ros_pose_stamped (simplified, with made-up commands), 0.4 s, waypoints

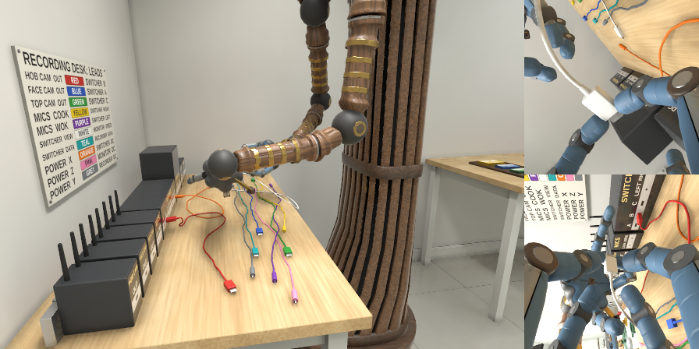R 437 -2 175, 85 50 -16, -45 55 -70, 38, tips 0 -29 179, 29 0 179, 0 29 179, -29 0 179. L 519 79 157, -1 -94 -35, -10 35 -93, 16, tips 0 18 162, 116 0 177, 0 -18 162, -117 0 177. Base. Camera 535 1170 436, -14 -96 -25, -99 15 -3
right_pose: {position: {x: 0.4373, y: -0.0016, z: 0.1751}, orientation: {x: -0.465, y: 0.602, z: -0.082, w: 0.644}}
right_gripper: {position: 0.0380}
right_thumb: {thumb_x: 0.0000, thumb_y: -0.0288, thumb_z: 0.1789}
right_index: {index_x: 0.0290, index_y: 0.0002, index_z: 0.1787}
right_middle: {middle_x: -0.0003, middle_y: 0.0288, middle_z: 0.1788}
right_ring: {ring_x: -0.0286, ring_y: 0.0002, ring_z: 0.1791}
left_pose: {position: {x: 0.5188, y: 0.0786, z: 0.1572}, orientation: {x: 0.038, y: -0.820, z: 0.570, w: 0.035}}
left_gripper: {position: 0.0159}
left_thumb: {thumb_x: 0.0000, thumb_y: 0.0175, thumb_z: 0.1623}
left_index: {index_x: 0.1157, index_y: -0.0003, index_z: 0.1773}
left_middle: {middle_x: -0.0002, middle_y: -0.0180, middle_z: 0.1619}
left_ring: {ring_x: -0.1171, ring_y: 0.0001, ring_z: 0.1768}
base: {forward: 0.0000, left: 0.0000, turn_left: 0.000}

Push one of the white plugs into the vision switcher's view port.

right_pose: {position: {x: 0.4373, y: -0.0019, z: 0.1750}, orientation: {x: -0.464, y: 0.602, z: -0.082, w: 0.644}}
right_thumb: {thumb_x: 0.0000, thumb_y: -0.0285, thumb_z: 0.1785}
right_index: {index_x: 0.0291, index_y: 0.0002, index_z: 0.1786}
right_middle: {middle_x: -0.0003, middle_y: 0.0291, middle_z: 0.1787}
right_ring: {ring_x: -0.0285, ring_y: 0.0002, ring_z: 0.1791}
left_pose: {position: {x: 0.5105, y: 0.0386, z: 0.1651}, orientation: {x: 0.050, y: -0.727, z: 0.683, w: 0.044}}
left_gripper: {position: 0.0011}
left_thumb: {thumb_x: 0.0000, thumb_y: 0.0118, thumb_z: 0.1584}
left_index: {index_x: 0.1155, index_y: -0.0003, index_z: 0.1775}
left_middle: {middle_x: -0.0003, middle_y: -0.0091, middle_z: 0.1561}
left_ring: {ring_x: -0.1166, ring_y: 0.0001, ring_z: 0.1770}
base: {forward: 0.0001, left: 0.0000, turn_left: 0.000}
